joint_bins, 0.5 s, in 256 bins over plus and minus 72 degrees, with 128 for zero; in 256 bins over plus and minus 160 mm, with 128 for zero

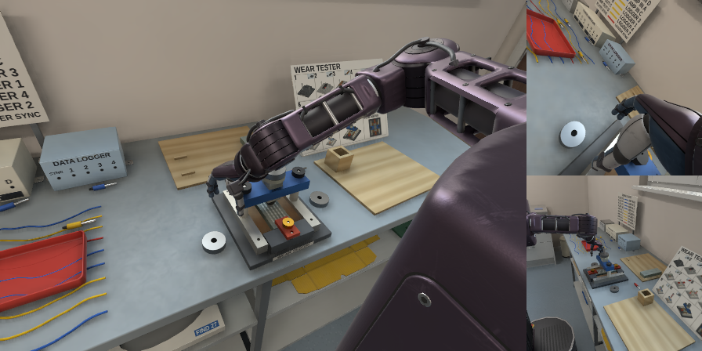R joints 92 27 -115 114 40 -58 86, 478 8 119, 0 0 -100, 93 38 1, 68, tips 13 -1 105, 20 80 105, 5 80 105, -8 34 54, -18 33 49. Torso joints 712. Base. Camera 82 148 514, 69 -39 -61, -44 -90 7

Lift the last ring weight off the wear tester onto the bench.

148 157 126 137 147 132 110 216 128 128 128 128 128 128 128 128 128 128 128 130 128 128 129 127 128 128 128
